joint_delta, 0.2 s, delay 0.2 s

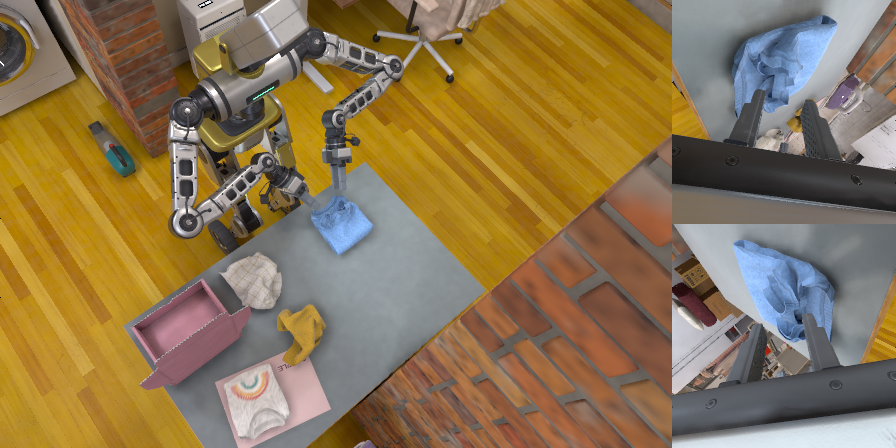R joints 65 39 -95 137 9 -77 7, 391 -32 82, 72 35 -60, -65 3 -76, 37. L joints 49 52 -78 140 14 -64 -11, 395 75 86, 69 -42 -59, 64 -3 77, 37. Torso joints 427. Base. Camera 925 -555 1546, -27 33 -90, 65 76 8

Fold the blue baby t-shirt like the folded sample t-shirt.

R569515550434739589450500 L592476532425759499443500 T501 B500500500
